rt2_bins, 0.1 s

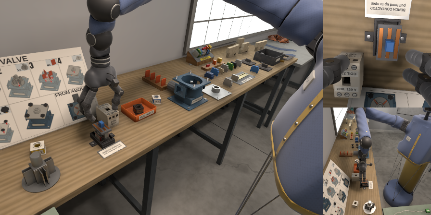R 752 19 971, 1 0 -100, 42 91 1, 80, tips 0 -52 177, 15 50 178, -15 50 178. Base. Camera 364 575 1424, 24 -81 -54, -93 -35 10

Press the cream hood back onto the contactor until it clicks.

0 134 112 128 128 128 128 120 128 128 128 128 128 128 128 128 128 128 128 128
